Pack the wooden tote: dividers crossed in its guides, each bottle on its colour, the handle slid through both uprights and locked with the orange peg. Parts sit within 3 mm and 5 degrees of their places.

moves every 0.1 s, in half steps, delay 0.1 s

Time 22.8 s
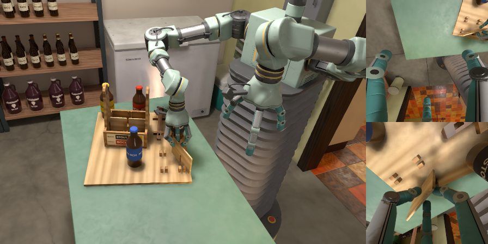C537 R511692467509598485585500553026t500479647i518511647m482510646e484619541 L554612393500600501429500570142t500582647i571459647m429459647e624564401

hold
R499498502
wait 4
Rt500505500i496497500m504498500
hold
Rt500505500i496497500m504498500
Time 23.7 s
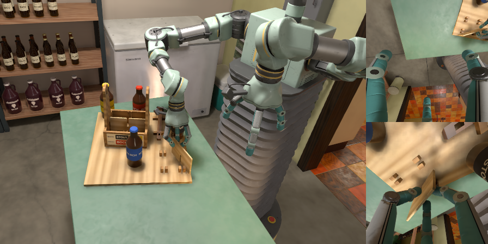C537 R511692467509598485585500553025t500480647i518510647m482510647e484619541 L554612393500600501429500570142t500582647i571459647m429459647e624564401

Rt500505500i495498500m504498500
Rt500505500i495498500m504498500
Rt500505500i495498500m504498500
Ri495497500m505497500
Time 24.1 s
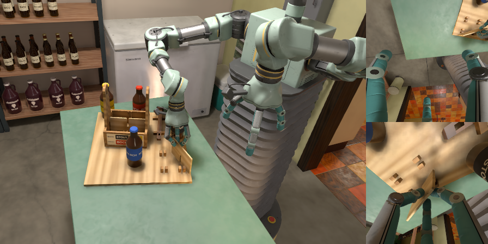C537 R511692467509598485585500553013t500486647i513507647m487508647e484619541 L554612393500600501429500570142t500582647i571459647m429459647e624564401

Rt500500499i499499499
Rm506497499
Rt500500499m506496499
Rm506496499
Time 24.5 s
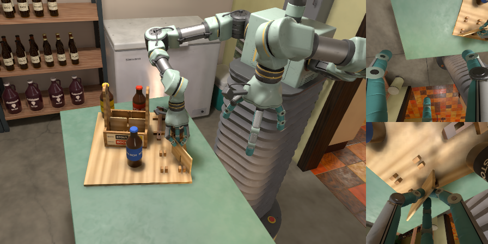C537 R511692467509598485585500553010t500486647i511507647m490506648e484619541 L554612393500600501429500570142t500582647i571459647m429459647e624564401

Ri499499500m503498499
Rt500512494i486492492m515491490
Rt500522487i474485481m527484477
Rt500529480i468482471m533480467
